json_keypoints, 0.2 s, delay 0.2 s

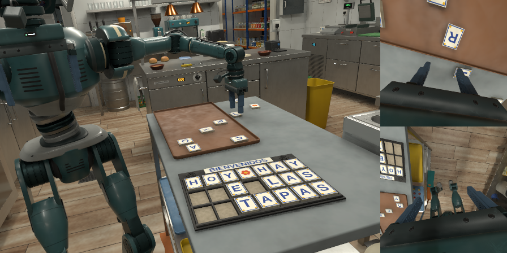R 412 -61 302, 0 0 -100, 0 -100 0, 110. L 219 611 61, 0 0 -100, -96 29 0, 64. Base. Camera 1008 -114 404, -79 50 -36, 56 82 -9
{"right": {"points": [412.0, -61.2, 421.5, 411.9, 3.8, 301.6, 411.9, -126.2, 301.5]}, "left": {"points": [219.2, 610.9, 181.0, 178.7, 623.3, 61.2, 258.8, 599.1, 60.8]}, "base": [0.0, 0.0, 0.000]}

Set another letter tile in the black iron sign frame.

{"right": {"points": [412.0, -61.2, 421.8, 412.0, 3.8, 301.8, 412.0, -126.2, 301.8]}, "left": {"points": [169.3, 652.7, 169.5, 128.0, 664.6, 49.9, 208.6, 642.1, 49.0]}, "base": [0.2, -0.1, 0.000]}
